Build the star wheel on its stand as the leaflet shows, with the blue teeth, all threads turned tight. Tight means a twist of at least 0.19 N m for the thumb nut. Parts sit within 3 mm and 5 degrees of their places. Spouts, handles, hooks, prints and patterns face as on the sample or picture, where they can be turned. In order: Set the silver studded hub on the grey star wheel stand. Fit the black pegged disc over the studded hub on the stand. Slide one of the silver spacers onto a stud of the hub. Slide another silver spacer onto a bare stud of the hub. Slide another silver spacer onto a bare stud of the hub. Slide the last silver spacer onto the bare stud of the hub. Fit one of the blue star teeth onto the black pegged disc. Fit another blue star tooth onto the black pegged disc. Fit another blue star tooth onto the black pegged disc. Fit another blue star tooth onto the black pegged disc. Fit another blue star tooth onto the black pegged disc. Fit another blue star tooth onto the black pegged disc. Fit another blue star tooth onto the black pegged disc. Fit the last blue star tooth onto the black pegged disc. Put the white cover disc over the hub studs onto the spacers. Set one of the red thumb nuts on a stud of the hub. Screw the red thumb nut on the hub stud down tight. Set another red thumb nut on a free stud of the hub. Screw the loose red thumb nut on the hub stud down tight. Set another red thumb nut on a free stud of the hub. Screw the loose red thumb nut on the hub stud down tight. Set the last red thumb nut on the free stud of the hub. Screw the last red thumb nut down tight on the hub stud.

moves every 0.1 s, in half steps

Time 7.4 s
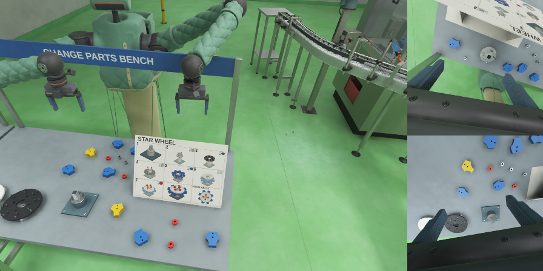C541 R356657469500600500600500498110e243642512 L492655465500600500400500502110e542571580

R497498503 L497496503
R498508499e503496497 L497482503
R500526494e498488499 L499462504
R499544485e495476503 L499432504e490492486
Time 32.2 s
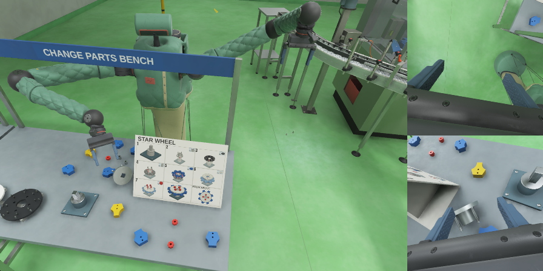C541 R395711441538566435414499449080e265658535 L611618517500600500400500506110e613612634

R531532548477452482500e466552539
R523538533480460483500e476542528
R511534516487472487500e489530513
R504522508494486494500
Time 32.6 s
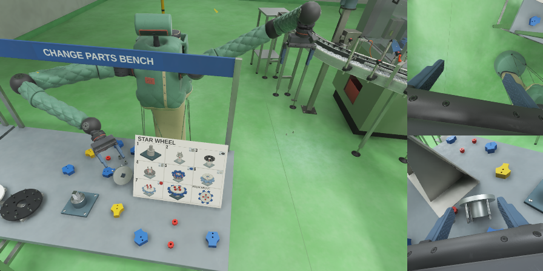C541 R400719446560554440429500429080e259666541 L611618517500600500400500506110e613612633

R499508504499496497500
hold
hold
R504518493500504500500
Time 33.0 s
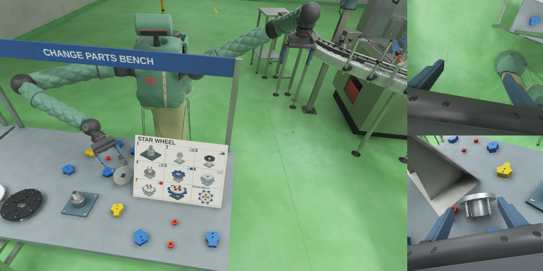C541 R400719446560553440430500429080e259667542 L612618517500600500400500506110e613612633

R511538485501508498500
R516548482
R516544482e522536471
R514536488e521522473
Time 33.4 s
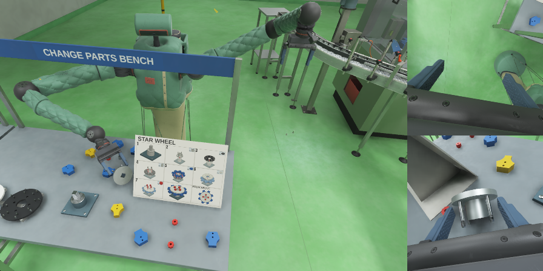C541 R403729442559553439428501431080e262675537 L611618516500600500400500506110e613612633

R511524493
R505512497
hold
hold
hold
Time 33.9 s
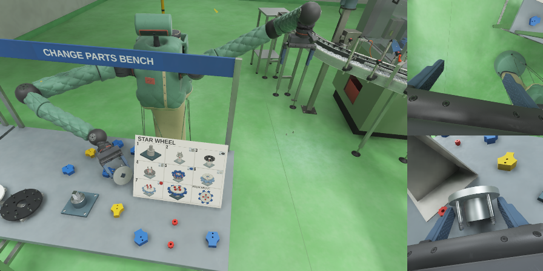C541 R404732441559553439428501431080e264678535 L611618517500600500400500506110e613612634

R497498501500502500460
R497498501500502500460
R499496502500500500460
R499496502500500500460
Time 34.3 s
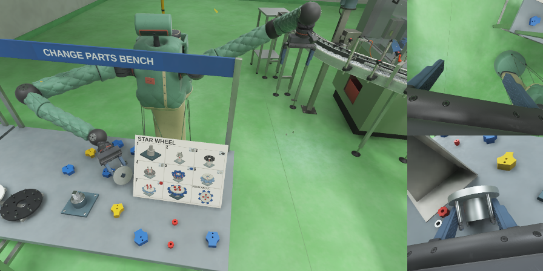C541 R404732441558553438427501432058e264678535 L612618517500600500400500506110e613612634

R499496502498500499490
R497496503498500499490
R497496503500500500490
hold
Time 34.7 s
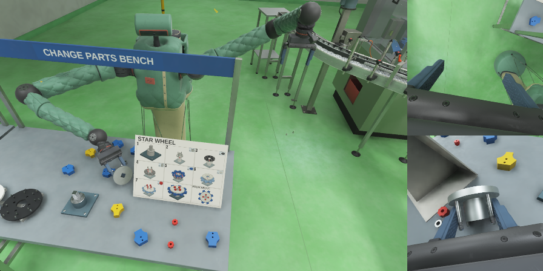C541 R404732441558553438427500432058e264678535 L612618517500600500400500506110e613612634

R499488502
R499476502
R499462502
R497452501e501468496 Le502500488
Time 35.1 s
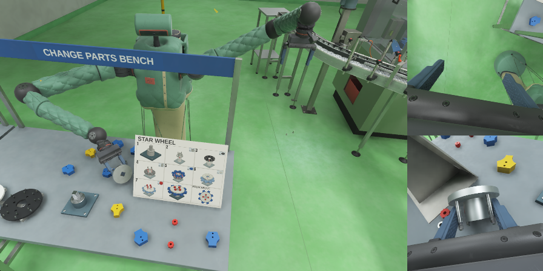C541 R405728441558553438427500432058e264676535 L612618517500600500400500506110e613612634

R497456503
R497474503
hold
hold
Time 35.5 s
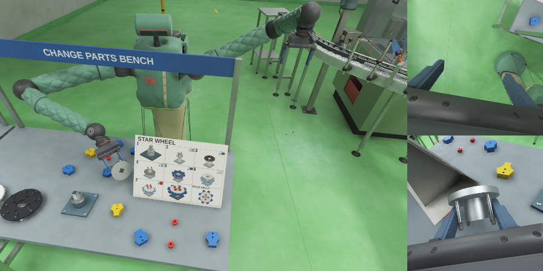C541 R404723441558553438427500432058e263672536 L612618517500600500400500506110e613612633

R499496502
hold
hold
R501496503
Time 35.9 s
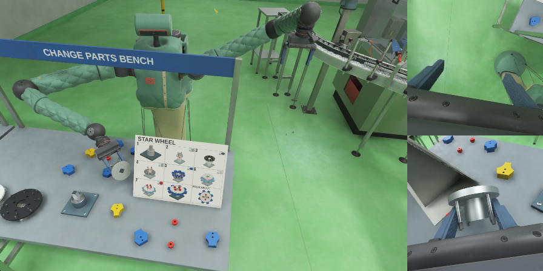C541 R404723441558553438427500432058e264672536 L612618517500600500400500506110e613612634

hold
hold
hold
R484488503503508503500
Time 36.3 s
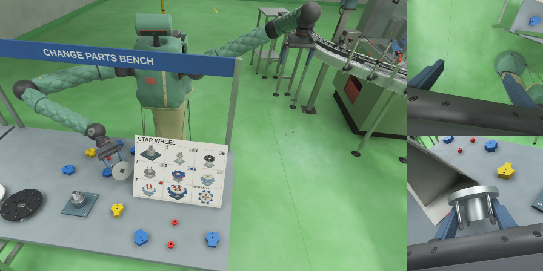C541 R405723441558553438427500432058e264672535 L612618517500600500400500506110e613612633

R473482504510520509500
R460480506520534515500e511464487
R454480506528542518500e518452478
R449480507532546517500e523454474
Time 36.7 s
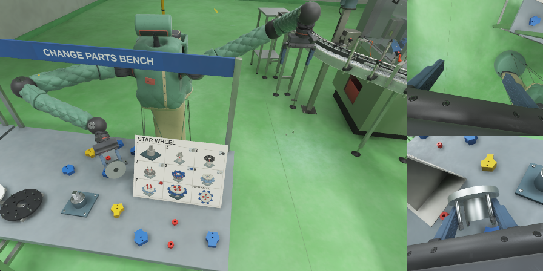C541 R397720442538567436414501449058e265666534 L612618517500600500400500506110e613613633

R449484508533548515500e529458470
R450490511534548513500e531464468
R452492512537548510500e531464470
R456496513538548506500
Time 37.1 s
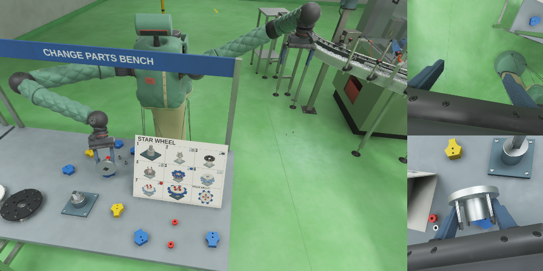C541 R387719444511584447402501482058e269657529 L612618517500600500400500506110e613612633

R456492513537548504500
R459496516538548500500
R461496517537548495500
R463498515536548493500
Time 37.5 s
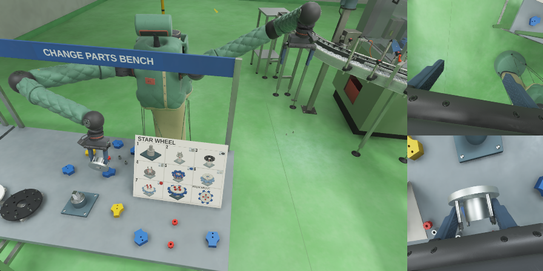C541 R379719446496596472401501517058e272655526 L612618517500600500400500506110e613612633

R464498513537548491500e510500489
R468498515536548487500e504504495
R468498513535550484500e498514499
R468500513532550481500e492524506
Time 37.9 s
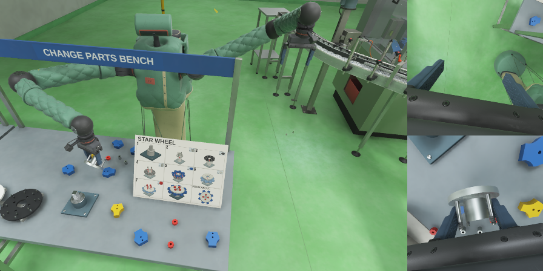C541 R373719449499600495411501546058e272656527 L612618517500600500400500506110e613612634

R471498512530548478500e485520514
R473500512528546473500
R473500510526546473500
R474500508523548470500
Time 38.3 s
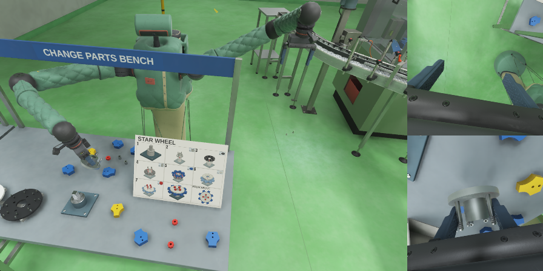C541 R367720451521596516437501577058e266661533 L611618517500600500400500506110e613612634

R475502506521548469500
R475504505517546468500
R475506505516546465500
R472508501512548464500
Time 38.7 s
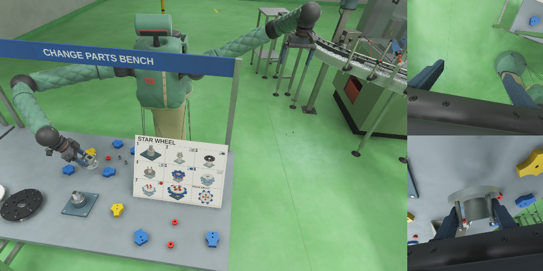C541 R362722452549586516468501595058e258669544 L612618517500600500400500506110e613612634

R475512500508546463500
R477520499504546461500e464532564
R478526497502546463500e469534561
R484526497500540468500
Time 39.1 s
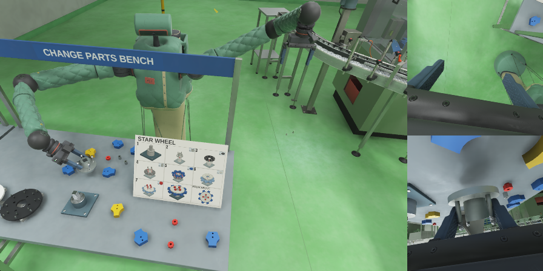C541 R357726451573568498502501600058e250675558 L611618517500600500400500506110e613612634

R490532497498532474500
R496534499497518484500
R499538502
R501524503
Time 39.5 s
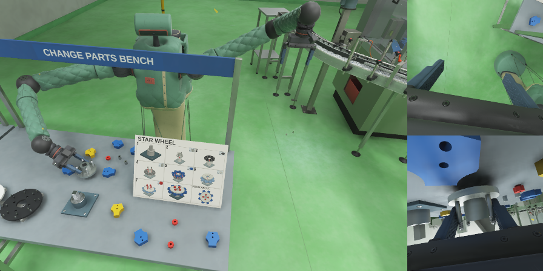C541 R356733450580559486517500599058e247681564 L611618517500600500400500506110e613612633

R499506502
hold
hold
R499496504500500500500
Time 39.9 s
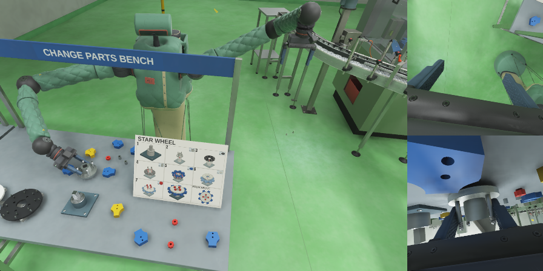C541 R356735450580559486517500599058e247681564 L611618517500600500400500506110e613612633

R499502502
R497506501
R497508501
R497506501
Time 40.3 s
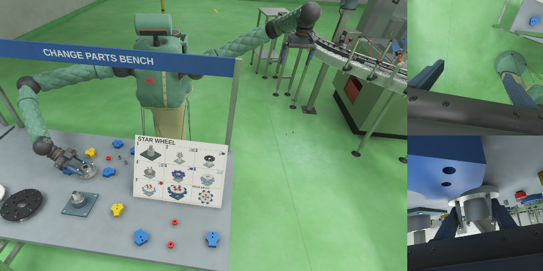C541 R356737450579559486517500599058e248682564 L611618517500600500400500506110e613612633

R499500502
R499496502
hold
hold
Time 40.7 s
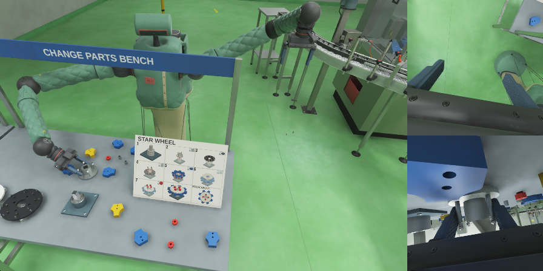C541 R356737450580559486517500599058e248682564 L611618517500600500400500506110e613612633

hold
hold
hold
R499498502500500500514
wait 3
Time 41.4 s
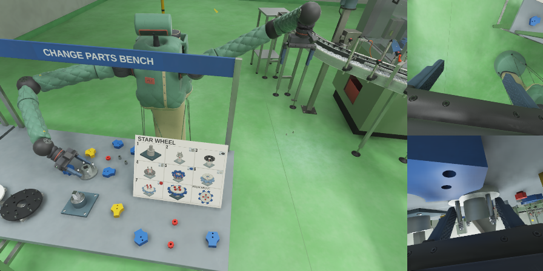C541 R356737450580559486517500599072e248682564 L612618517500600500400500506110e613612633

R499498502499500502500
R499496502501500511500
R502496501503500522500
R504496501505500535500
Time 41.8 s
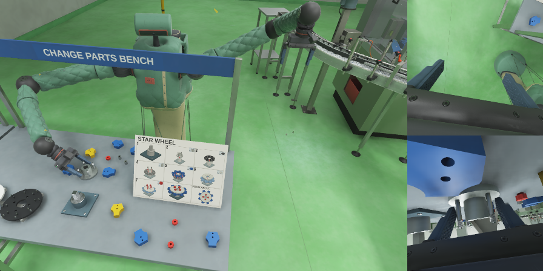C541 R356737450576563487517500599072e248680562 L611618517500600500400500506110e613612633

R504498501508500545500
R501498503509500549500
R501498503508500551500
R499496502508500553500
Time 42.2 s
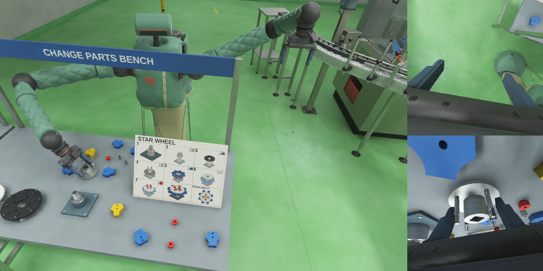C541 R357738450552585491517500599072e253671552 L612618517500600500400500506110e613612633

R499496502508500553500e545450428
R499496502510500554500
R501496503509500549500
R502496501507500538500
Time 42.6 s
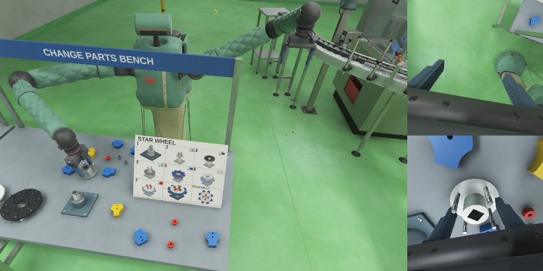C541 R358737450513599498517500599072e262661539 L612618517500600500400500506110e613612633

R502496501504500527500
R499496502502500513500
hold
hold
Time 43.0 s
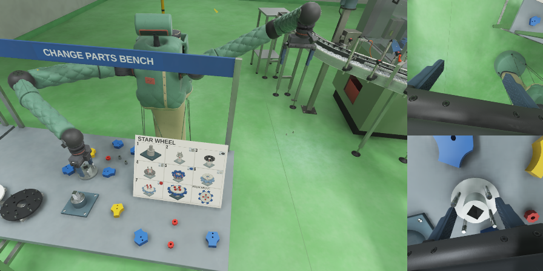C541 R358737450500600499517500599072e266658534 L611618517500600500400500506110e613612634

hold
hold
hold
R499500502
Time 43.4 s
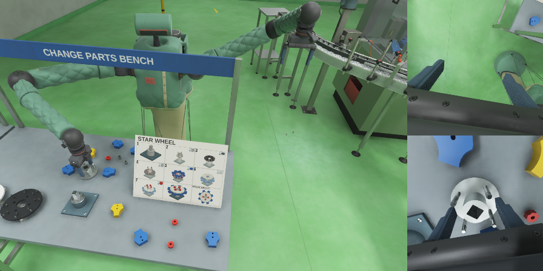C541 R358737450500600500517500599072e266658533 L612618517500600500400500506110e613612634

hold
hold
R497498503500500500460
R495498503500500500460
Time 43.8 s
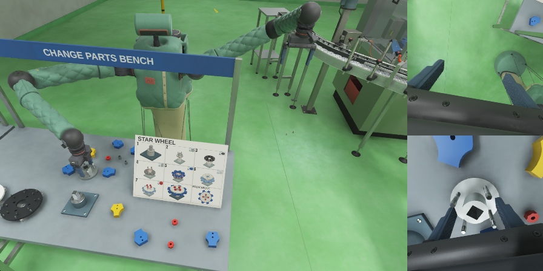C541 R358737450500600500517500599069e266658533 L611618517500600500400500506110e613612634

R493496502500500500460
R495496503500500500460
R497494503500500500460
R499482504500500500490
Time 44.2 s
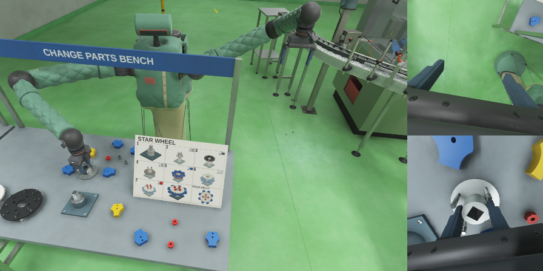C541 R357737450500600500517500599043e265658534 L611618517500600500400500506110e613612634

R500466500500498500490
R502436488500486500490e512474489
R503410472500472500500e521462482
R509406446500460500500e535466465
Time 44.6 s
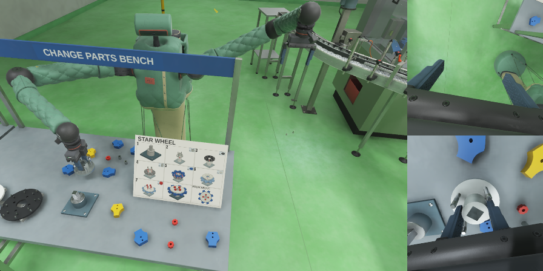C541 R358723446500600500503500600043e267653533 L612618517500600500400500506110e613612634

R512422424500452500500e548474450
R516442406500448500500e560482438
R517456396498446499500e566494433
R519464390498446499500e574498429
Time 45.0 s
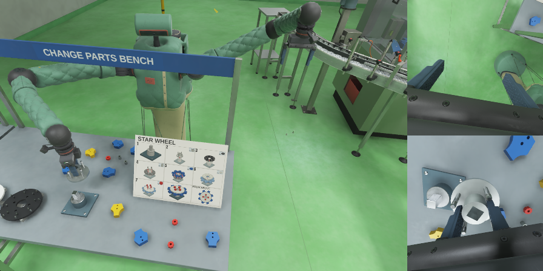C541 R362712425500600501465499594043e277649522 L612618516500600500400500506110e613612633

R518470394498450499500e577500431
R517484403498458499500e579506433
R514498418497468501500
R507510452497482501500
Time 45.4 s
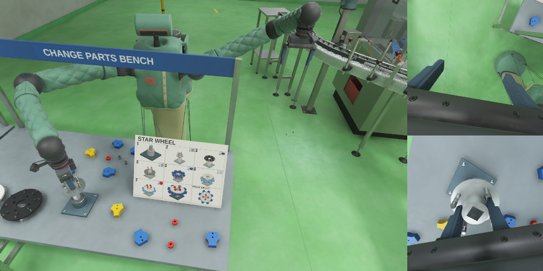C541 R366711406500600501440499580043e291649510 L612618516500600500400500506110e613612634

R499514483
R496510501
hold
hold
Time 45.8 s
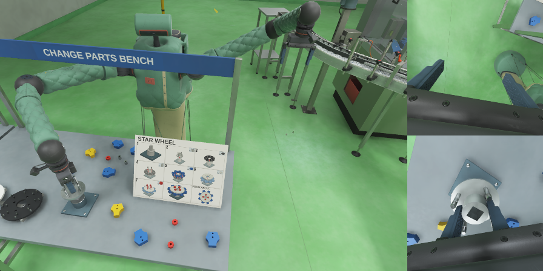C541 R366713405500600500440500580043e293650509 L611618517500600500400500506110e613612634

hold
hold
R500500500
R501502496501502498500
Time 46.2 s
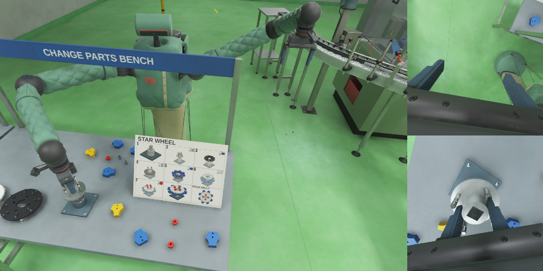C541 R366713404500600500440500580043e293650509 L612618517500600500400500506110e613612634

R501504496
R500504500
R497506501
R497506503
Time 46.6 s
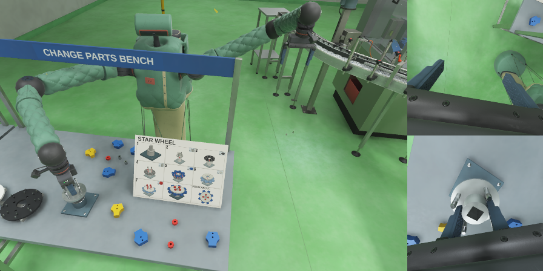C541 R366715404500600501440500580043e294652508 L612618517500600500400500506110e613612634

R499508502
R499512502
R499508502
R499506502
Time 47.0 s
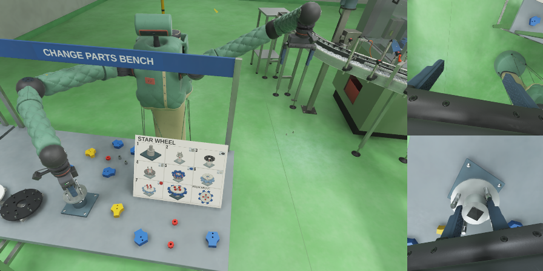C541 R366718404500600501440500580043e294653508 L611618517500600500400500506110e613612634

R499506502
R499506502
R499508502
R499508502
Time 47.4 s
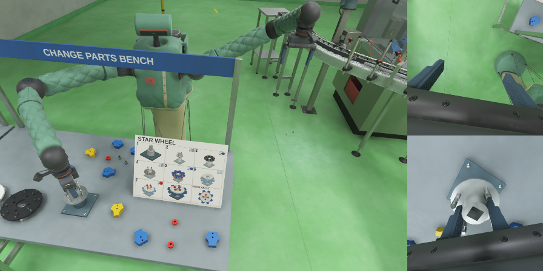C541 R366721404500600500440500580043e294654508 L611618517500600500400500506110e613612634

R499508502
R499506502
R499506502
R499506502
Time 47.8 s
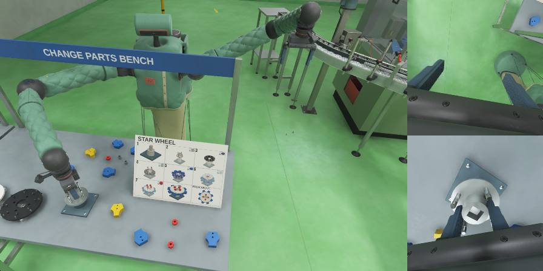C541 R366723404500600500440500580043e294655508 L611618517500600500400500506110e613612634

R499506502
R499506502
R499504502
hold
hold
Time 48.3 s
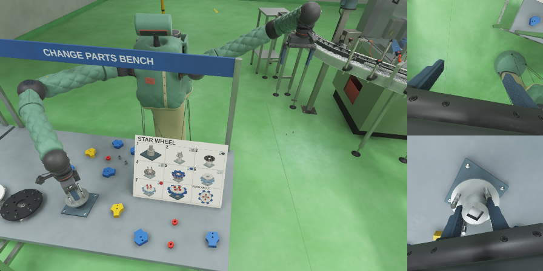C541 R366725404500600500440500580043e293656507 L612618517500600500400500506110e613612634

R499496502
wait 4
R499498502500500500513
hold
hold
hold
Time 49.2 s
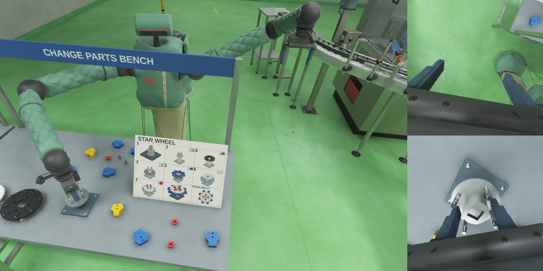C541 R366725404500600500440500580056e294656507 L612618517500600500400500506110e613612634

R497490503
R497478503
R497460501
R497446501
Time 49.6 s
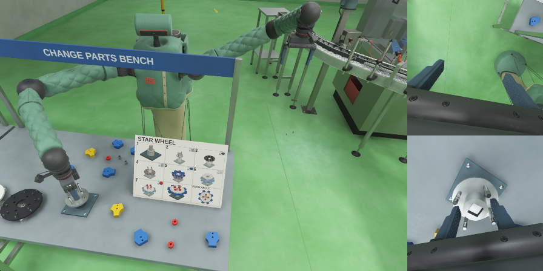C541 R366721404500600500440500580056e294655508 L611618517500600500400500506110e613612634

R482446498500496500500
R448468491500490500500
R417492483500484500500
R400510478500480500500
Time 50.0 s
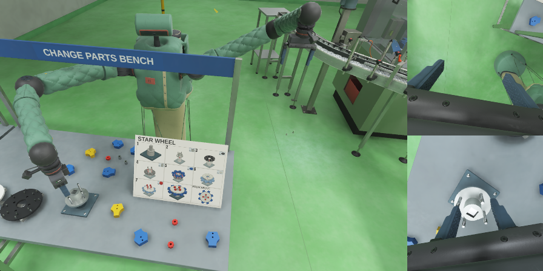C541 R359714402500600500436500577056e291653510 L612618517500600500400500506110e613612634

R396520478500476500500
R397524479500474500500
R396526478500474500500e492520504
R400526478498474499500e495518503
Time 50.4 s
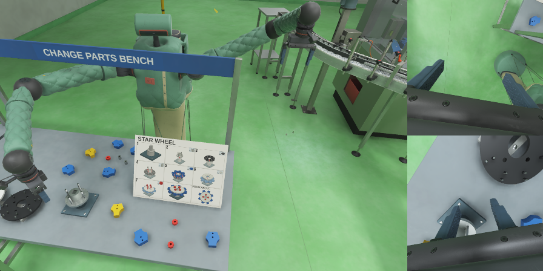C541 R335719396500600501422500563056e286657513 L611618517500600500400500506110e613612634

R404532479497476501500
R417540483499482502500
R440540489500488500500
R470530496
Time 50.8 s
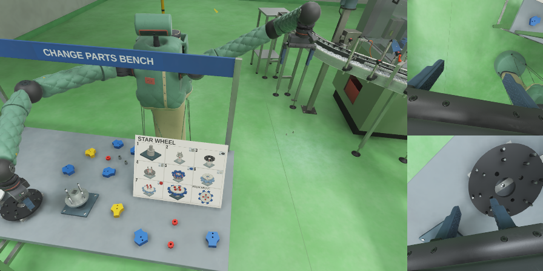C541 R318728392500600501414500551056e284661514 L611618517500600500400500506110e613612634

R491518501
R501506503
hold
hold
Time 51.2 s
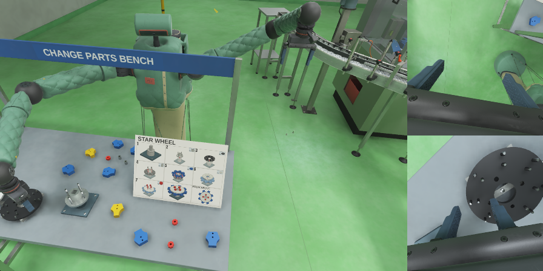C541 R317730392500600500414500551056e284662514 L612618517500600500400500506110e613612634

R497498503
hold
hold
R497496503
